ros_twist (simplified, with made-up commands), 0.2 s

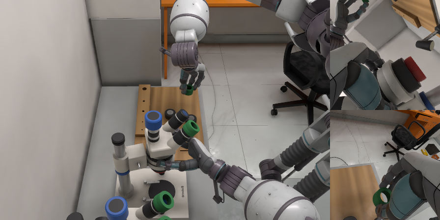R 512 -168 1002, 14 2 -99, -68 -73 -11, 34, tips 22 28 153, 34 83 154, 8 83 154. L 621 214 1066, 99 -3 10, 4 100 0, 81, tips 21 -8 153, 33 -109 155, 9 -109 155. Base. Camera 618 868 1893, 0 -71 -70, -100 1 0

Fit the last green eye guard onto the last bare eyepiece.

right_twist: {linear: {x: 0.016, y: 0.219, z: 0.154}, angular: {x: 0.06, y: -0.36, z: 0.11}}
right_gripper: {position: 0.020}
right_thumb: {thumb_x: 0.000, thumb_y: 0.000, thumb_z: 0.000}
right_index: {index_x: 0.000, index_y: 0.000, index_z: 0.000}
right_middle: {middle_x: 0.000, middle_y: 0.000, middle_z: 0.000}
left_twist: {linear: {x: 0.000, y: 0.000, z: 0.000}, angular: {x: 0.00, y: 0.00, z: 0.00}}
left_gripper: {position: 0.067}
left_thumb: {thumb_x: 0.000, thumb_y: 0.000, thumb_z: 0.000}
left_index: {index_x: 0.000, index_y: 0.000, index_z: 0.000}
left_middle: {middle_x: 0.000, middle_y: 0.000, middle_z: 0.000}
cmd_vel: {linear: {x: 0.000, y: 0.000}, angular: {z: 0.00}}
